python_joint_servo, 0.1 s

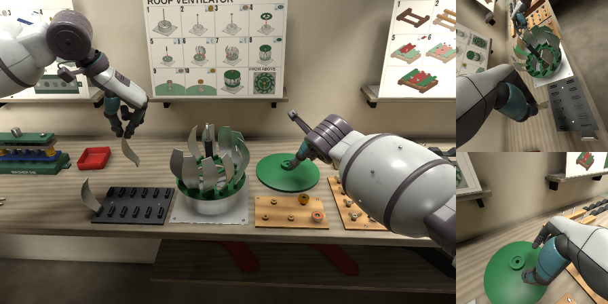R joints 121 46 -89 93 -127 52 -85, 940 -153 68, 22 49 -84, 91 -41 0, 38, tips 21 18 153, 22 98 154, 8 54 93. L joints 137 61 -84 111 93 -81 -2, 691 265 206, -4 30 -95, -63 73 26, 0, tips 21 -48 153, 25 -64 155, 9 -54 84. Torso joints 307. Base. Camera 196 -264 574, 75 36 -55, 41 -91 -3
right.servo_j([2.107, 0.799, -1.554, 1.625, -2.214, 0.906, -1.478])
right.gripper.move(0.038)
right.move_thumb(0.021, 0.018, 0.153)
right.move_index(0.022, 0.098, 0.154)
right.move_middle(0.008, 0.054, 0.093)
left.servo_j([2.389, 1.063, -1.467, 1.942, 1.618, -1.412, -0.033])
left.gripper.move(0.000)
left.move_thumb(0.021, -0.048, 0.153)
left.move_index(0.025, -0.064, 0.155)
left.move_middle(0.009, -0.054, 0.084)
torso.move(0.307)
base.move(0.000, 0.000, 0.000)

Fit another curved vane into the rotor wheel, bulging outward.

right.servo_j([2.103, 0.798, -1.555, 1.623, -2.216, 0.902, -1.477])
right.move_thumb(0.022, 0.019, 0.153)
right.move_index(0.021, 0.098, 0.154)
right.move_middle(0.008, 0.055, 0.092)
left.servo_j([2.355, 1.025, -1.446, 1.966, 1.528, -1.292, 0.072])
left.move_thumb(0.023, -0.058, 0.150)
left.move_index(0.027, -0.054, 0.151)
left.move_middle(0.009, -0.054, 0.081)
torso.move(0.310)
